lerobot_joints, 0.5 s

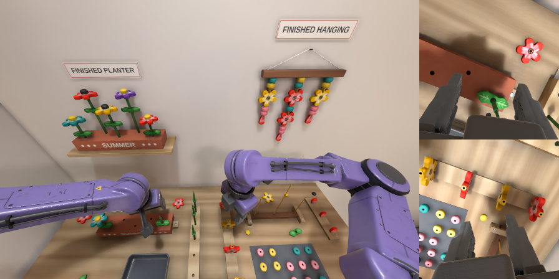R joints 93 56 102 137 -35 -120 15, 322 -142 190, -3 2 -100, 94 33 -2, 39. L joints 127 42 53 129 -72 -72 106, 436 126 126, 30 -3 -96, 5 -100 4, 63. Torso joints 712. Base. Camera 135 -20 642, 78 -18 -60, -22 -97 0
{"right_j1.pos": 92.9, "right_j2.pos": 55.8, "right_j3.pos": 102.0, "right_j4.pos": 137.2, "right_j5.pos": -35.3, "right_j6.pos": -120.4, "right_j7.pos": 14.7, "right_grip.pos": 41, "left_j1.pos": 127.3, "left_j2.pos": 41.8, "left_j3.pos": 52.9, "left_j4.pos": 128.8, "left_j5.pos": -72.5, "left_j6.pos": -71.9, "left_j7.pos": 106.1, "left_grip.pos": 67, "t1.pos": 712.4, "forward.pos": 0.0, "left.pos": 0.0, "turn_left.pos": 0.0}

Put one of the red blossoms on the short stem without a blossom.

{"right_j1.pos": 68.5, "right_j2.pos": 77.0, "right_j3.pos": 103.2, "right_j4.pos": 141.3, "right_j5.pos": -58.9, "right_j6.pos": -103.5, "right_j7.pos": -26.6, "right_grip.pos": 41, "left_j1.pos": 108.3, "left_j2.pos": 20.8, "left_j3.pos": 56.6, "left_j4.pos": 100.5, "left_j5.pos": -66.4, "left_j6.pos": -69.5, "left_j7.pos": 97.9, "left_grip.pos": 67, "t1.pos": 712.3, "forward.pos": 0.0, "left.pos": 0.0, "turn_left.pos": 0.0}
